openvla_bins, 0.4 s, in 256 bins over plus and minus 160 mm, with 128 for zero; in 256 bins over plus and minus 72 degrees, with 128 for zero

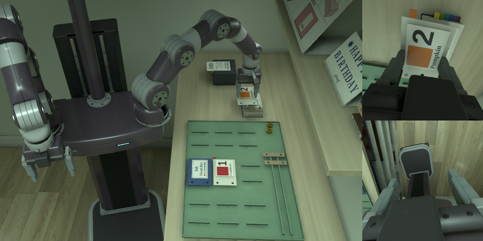R -360 149 1042, 3 73 69, -98 14 -12, 94. L 289 -118 1621, 3 73 69, 100 0 -4, 65. Base. Camera 1122, -3 -73 -69

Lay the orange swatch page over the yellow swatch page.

128 128 128 128 128 128 255 137 129 129 128 128 128 169 128 128 128
